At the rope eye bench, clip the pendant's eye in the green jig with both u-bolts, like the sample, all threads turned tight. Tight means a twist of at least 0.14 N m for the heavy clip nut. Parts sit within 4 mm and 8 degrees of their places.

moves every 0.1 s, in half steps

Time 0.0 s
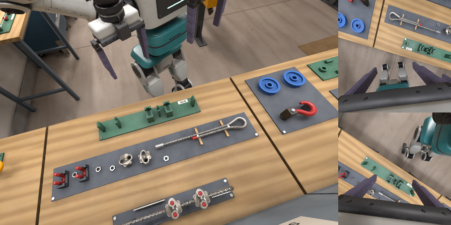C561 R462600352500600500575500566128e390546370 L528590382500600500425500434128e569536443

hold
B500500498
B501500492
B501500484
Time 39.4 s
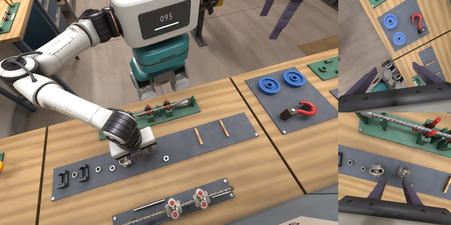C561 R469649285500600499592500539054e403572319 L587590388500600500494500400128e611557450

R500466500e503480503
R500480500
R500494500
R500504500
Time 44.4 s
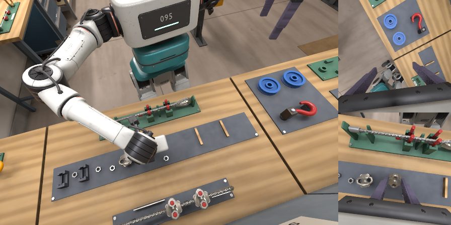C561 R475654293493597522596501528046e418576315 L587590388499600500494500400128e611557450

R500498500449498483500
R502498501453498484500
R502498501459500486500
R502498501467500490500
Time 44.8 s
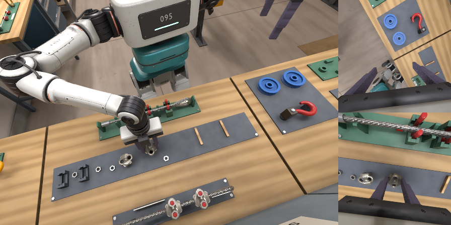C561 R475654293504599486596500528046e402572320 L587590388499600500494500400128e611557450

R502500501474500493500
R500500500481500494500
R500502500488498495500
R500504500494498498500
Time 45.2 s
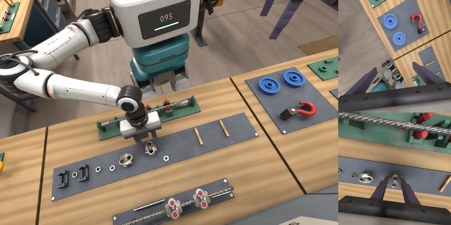C561 R475654293508596474596500529046e397573322 L587590388500600500494500400128e611557450

R500506500496500499500e506496500
R500508500
R502508501
R499506502
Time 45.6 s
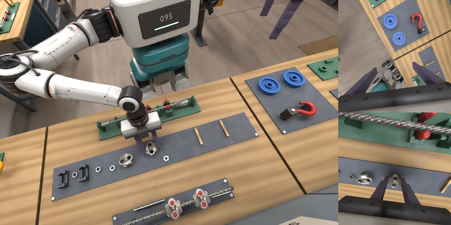C561 R475656293509596472596500529046e397573322 L587590388500600500494500400128e611557450

R500502500499500502512
R500500500
R500500500500500500500
hold
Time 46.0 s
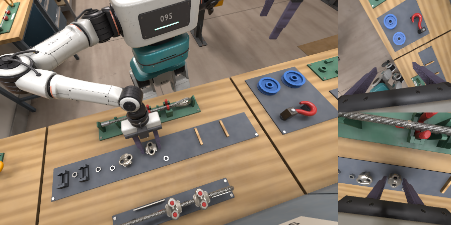C561 R475656293508596472596500529058e397573321 L587590388500600500494500400128e611557450

hold
hold
R500500500506500502500
R500500500515500505500
R500500500517500504500
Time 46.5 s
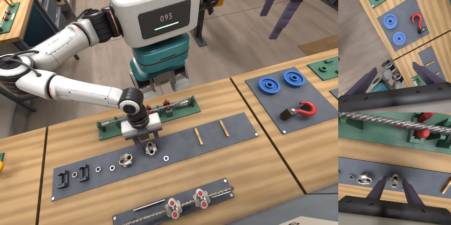C561 R475656293507597477596500529058e399573321 L587590388500600500494500400128e611557450

R500500500515500505500
R499498502515500505500
R500498500516500506500
R500498500516502506500
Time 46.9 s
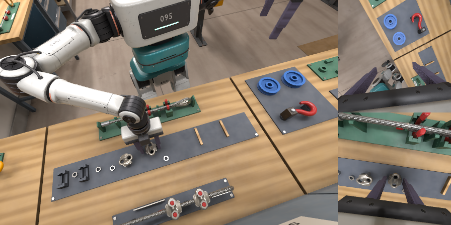C561 R475656293503599489596500529058e402573320 L587590388500600500494500400128e611557450

R500500500515502505500
R500500500513500503500
R500498500511500502500
R500498500
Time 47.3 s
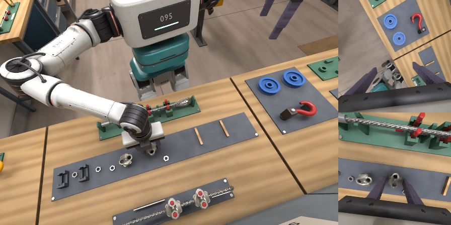C561 R475656293501600498596500528058e405573318 L587590388500600500494500400128e611557450

R500500500502500501500
hold
R500500500500500500460
R500500500500500500460
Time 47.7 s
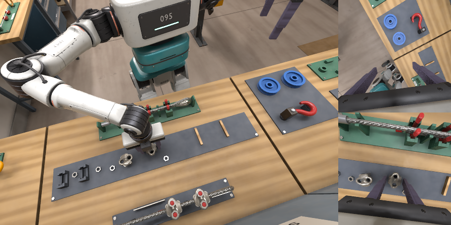C561 R475656293500600500596500528058e406573318 L587590388500600500494500400128e611557450

R500500500500500500460
R500500500500500500460
R500500500500500500490
R500500500500500500490
R500500500500500500490
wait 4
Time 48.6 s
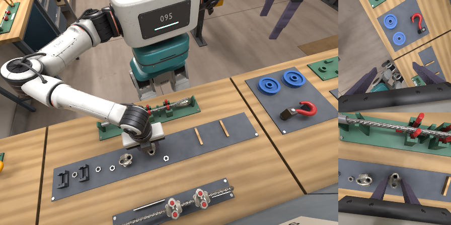C561 R475656293500600500596500528046e406573318 L587590388500600500494500400128e611557450

R500470500
R500434500
R500402500e495454512
R503388508
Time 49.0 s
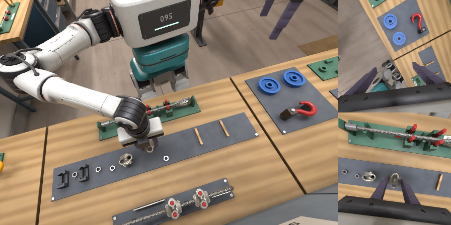C561 R475643293500600500596500528046e405568320 L587590388500600500494500400128e611557450

R523406541
R544440575
R557472596
R560492602
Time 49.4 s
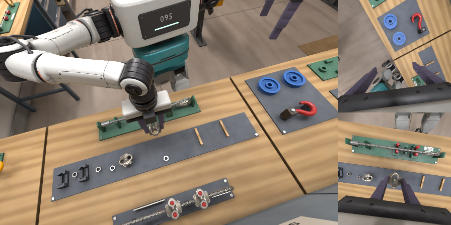C561 R483628308500600500596500528046e410560320 L587590388500600500494500400128e611557450

R554500594e544476498
R546500579501498498500
R536502563
R526506546
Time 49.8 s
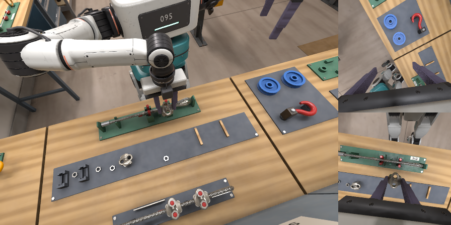C561 R494629325500600500596500529046e419556320 L587590388500600500494500400128e611557450

R515512526
R505516507
R500514500
R500512500
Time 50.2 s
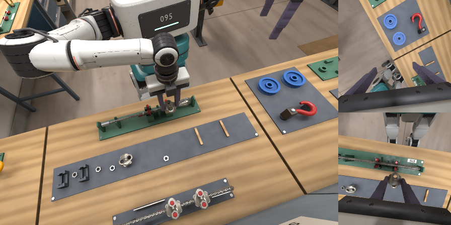C561 R496631329500600500596500529046e421557319 L587590388500600500494500400128e611557450

R500506500
hold
hold
R493500520
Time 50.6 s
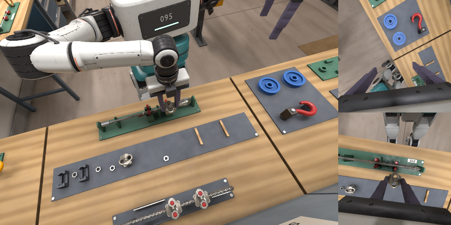C561 R496633329500600500596500529046e421557319 L587590388500600500494500400128e611557450

R485502542
R481508550500498500500
R485514545
R492522528e503498500
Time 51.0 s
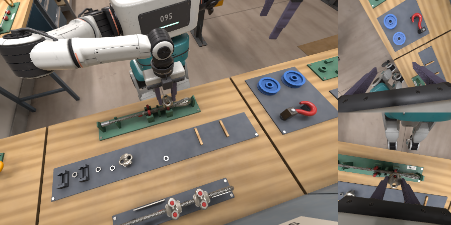C561 R492635338500600500596500529046e420557319 L587590388500600500494500400128e611557450

R498526509
R500522500
R500516500
R500508500
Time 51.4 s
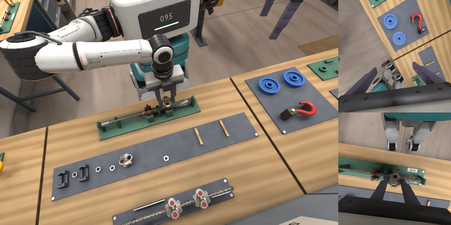C561 R492640339500600500596500529046e421558319 L587590388500600500494500400128e611557450

hold
hold
hold
R500500500
R500506500
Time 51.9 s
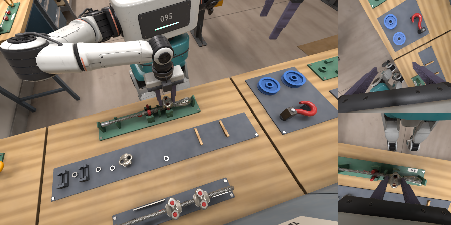C561 R492640339500600500596500529046e421558319 L587590388500600500494500400128e611557450

R500510500
R500510500
R500510500
R500510500
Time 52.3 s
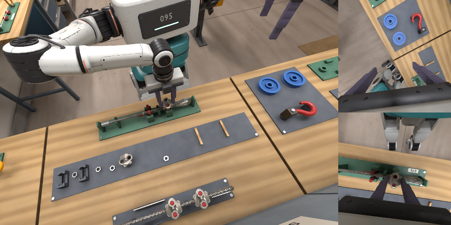C561 R492643339500600500596500529046e421559318 L587590388500600500494500400128e611557450

R500510500
R502510501
R502510501
R502510501
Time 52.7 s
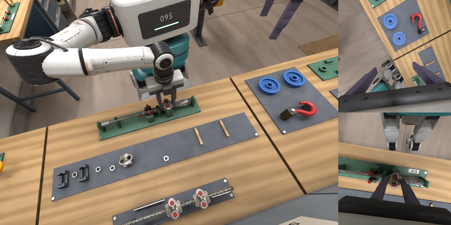C561 R492645340500600500596500529046e422561318 L587590388500600500494500400128e611557450

R502508501
hold
hold
R500500500500500500510
R498500499500500500509
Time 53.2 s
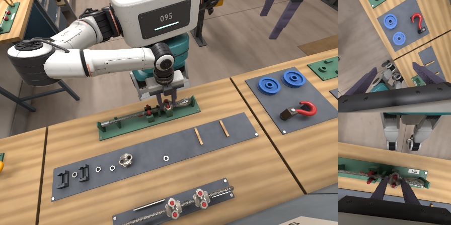C561 R492646340500600500596500529046e423561317 L587590388500600500494500400128e611557450

hold
R500500500
hold
hold
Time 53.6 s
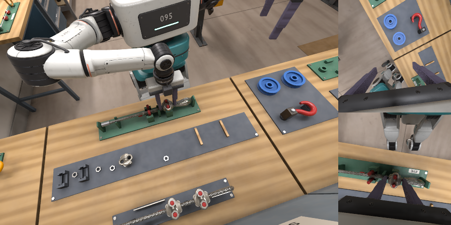C561 R492646340500600500596500529055e422561317 L587590388500600500494500400128e611557450

hold
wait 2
R500468500
R494440492500504500513
R470448455500528500500e452478516
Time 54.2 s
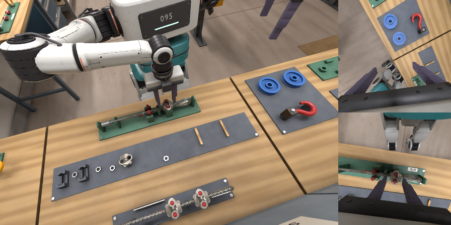C561 R491638338500600500597500526055e420559319 L588590388500600500494500400128e611557450

R443472419500554500500
R426490399500568500500
R423500394499572502500
R424502392499572502500
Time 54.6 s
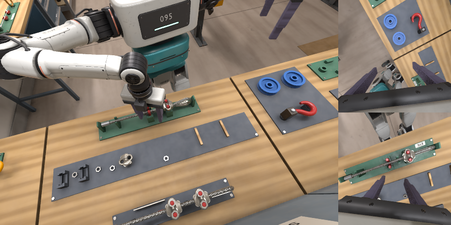C561 R475636316500600500597500474068e402560323 L587590388500600500494500400128e611557450

R424502392499570502500e443514520
R424504395499570502500e459510517
R427502398499568502500e471512512
R435502410499560502500e481512507
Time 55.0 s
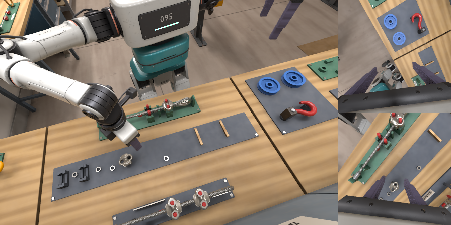C561 R458636293500600501570500429068e392564327 L587590388500600500494500400128e611557450

R445504423499550502500e489508504
R462516446499536502500
R479526466497522500500
R490524484497510500500
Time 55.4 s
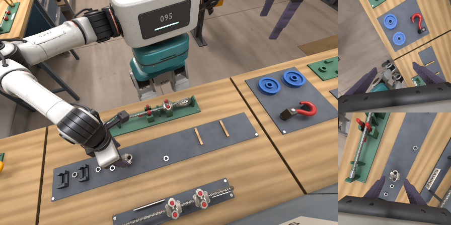C561 R451639283500600501552500414068e390566327 L587590388500600500494500400128e611557450

R498520496
R500516500
R500512500
R500506500
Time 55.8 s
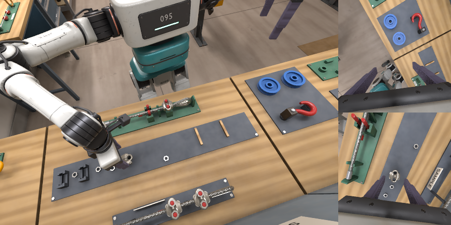C561 R451643282500600500551500414068e390568326 L587590388500600500494500400128e611557450

hold
hold
R500522500
R499544502
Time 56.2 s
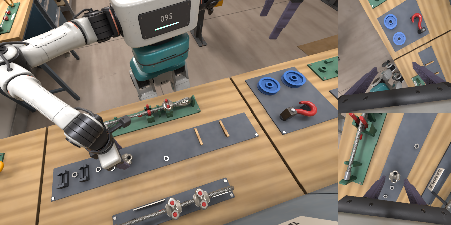C561 R450647282500600500551500414068e390568326 L587590388500600500494500400128e611557450

R499550502
R500542500
R500530500
R500518500
